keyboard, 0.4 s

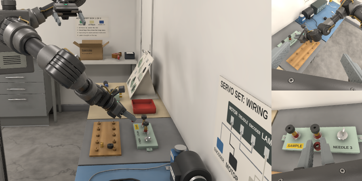R -10 486 1218, 75 61 25, 32 0 -95, 16. L -302 79 1402, 43 58 -69, -85 0 -53, 110. Camera 1389, 0 28 96, 100 -1 0

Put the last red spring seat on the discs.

R> d53 f7 s46 e8 x4
